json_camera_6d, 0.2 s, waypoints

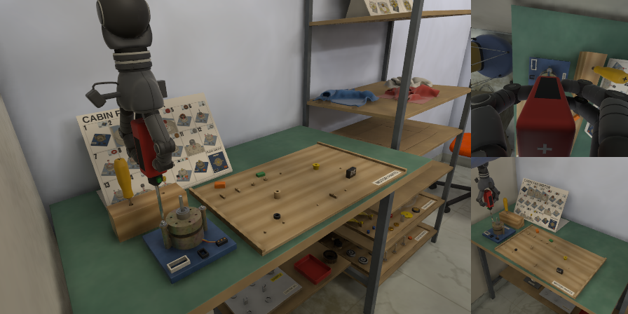R -162 13 558, 5 92 40, -63 -28 73, 35, tips 0 -32 158, 15 25 160, -15 25 160. Base. Camera 445, -7 -92 -39
{"arm": {"position": [-0.162, 0.013, 0.558], "rotation": [-0.774, 0.290, -0.563, -0.631, -0.276, 0.725], "gripper": 0.035, "thumb": [0.000, -0.032, 0.158], "index": [0.015, 0.025, 0.160], "middle": [-0.015, 0.025, 0.160]}, "base": [0.000, 0.000, 0.000]}

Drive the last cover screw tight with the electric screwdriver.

{"arm": {"position": [-0.162, 0.012, 0.557], "rotation": [-0.774, 0.289, -0.563, -0.631, -0.276, 0.725], "gripper": 0.020, "thumb": [0.000, -0.009, 0.147], "index": [0.015, 0.006, 0.150], "middle": [-0.015, 0.005, 0.151]}, "base": [0.000, 0.000, 0.000]}
